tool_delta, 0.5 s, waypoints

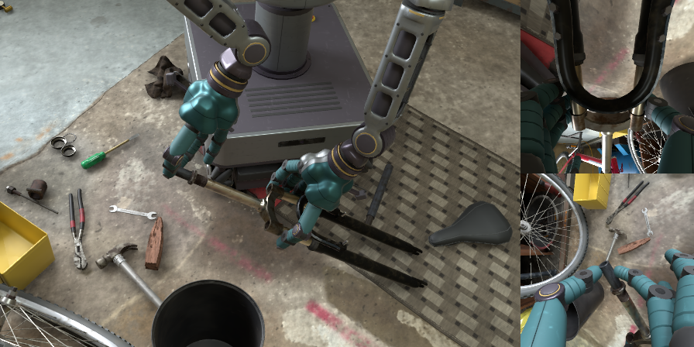R -128 1022 881, -45 86 -24, 36 41 84, 22, tips 0 -25 231, 37 124 232, 0 26 236, -37 124 232. L 145 1181 865, -47 88 2, -4 0 -100, 123, tips 0 82 232, 37 -70 235, 0 -70 235, -37 -75 234. Camera 1402, 5 76 65, 100 -7 0

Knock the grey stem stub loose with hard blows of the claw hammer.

R492505503501501502485t500512496i500500500m500473490r500501500 L505501491500500500485t500476500i500512500m500512500r500513500
